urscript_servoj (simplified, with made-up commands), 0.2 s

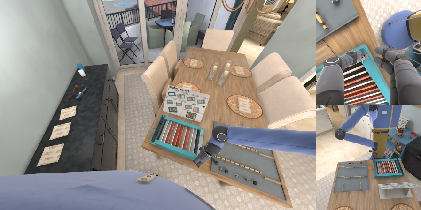R joints 72 42 -117 126 -64 -34 20, 441 -197 93, 0 0 -100, -86 52 0, 35, tips 0 -31 177, 15 26 178, -15 26 178. Torso joints 927. Base. Camera 130 20 974, 61 23 -76, 35 -94 -1
servoj([1.2582, 0.7388, -2.0455, 2.1930, -1.1218, -0.5856, 0.3492])
rq_move(197)
set_thumb([0.000, -0.031, 0.177])
set_index([0.015, 0.026, 0.178])
set_middle([-0.015, 0.026, 0.178])
set_torso([0.927])
set_base([0.000, 0.000, 0.0000])

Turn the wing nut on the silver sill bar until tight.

servoj([1.2468, 0.7089, -2.0618, 2.2172, -1.1330, -0.6161, 0.4068])
set_thumb([0.000, -0.030, 0.177])
set_index([0.015, 0.027, 0.178])
set_torso([0.928])
set_base([0.000, 0.000, -0.0003])
